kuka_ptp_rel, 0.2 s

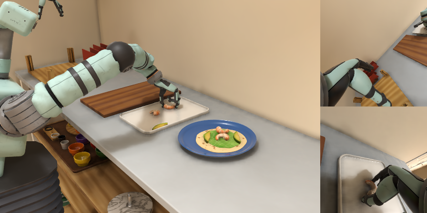R joints 129 40 -115 76 -121 93 -96, 673 -145 17, 0 0 -100, 63 -78 0, 26, tips 12 11 105, 12 64 105, 6 37 62. L joints 45 135 9 93 158 -102 51, 424 368 346, 0 0 -100, -100 0 0, 81, tips 13 10 103, 18 -89 104, 3 -90 105. Torso joints 117. Base. Camera -76 -1178 552, 52 76 -39, 82 -58 -5

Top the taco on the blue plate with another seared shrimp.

R: GRIP(9.0)
R: SET_thumb({thumb_x -0.1, thumb_y 1.0, thumb_z 0.0})
R: SET_index({index_x -0.3, index_y -3.2, index_z 0.1})
